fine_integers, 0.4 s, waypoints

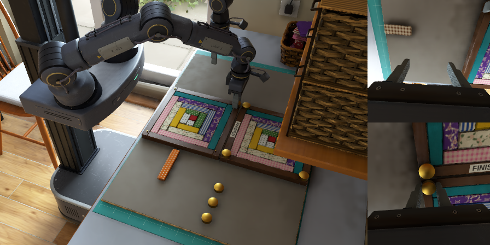R 573 93 788, 0 0 -100, 0 -100 0, 29. L 447 242 867, 0 0 -100, 0 -100 0, 79. Camera 785 -949 1716, -27 66 -70, 93 37 -1
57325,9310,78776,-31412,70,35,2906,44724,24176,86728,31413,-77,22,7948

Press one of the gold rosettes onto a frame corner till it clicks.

57353,9239,78991,-31425,74,37,4406,44718,24150,86721,31420,-73,42,7948
